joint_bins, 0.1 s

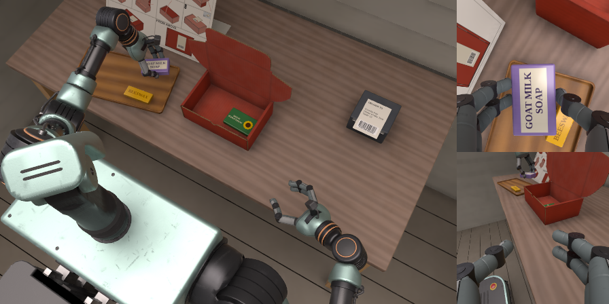R joints -24 37 115 99 -56 11, 376 -162 921, 32 87 -38, 94 -35 0, 49, tips 0 -34 145, 12 33 147, -12 33 147. L joints 24 31 76 45 -92 21, 567 403 880, 19 -25 -95, -89 -46 -6, 50, tips 0 35 146, 12 -33 147, -12 -31 147. Torso joints 751. Base. Camera 15 -281 2030, 32 26 -91, 52 -85 -6

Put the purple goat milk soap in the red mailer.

128 128 128 128 128 128 100 128 128 128 128 128 128 128 128 128 127 124 137 130 121 122 71 128 128 128 128 128 128 128 128 128 128 128 128 128
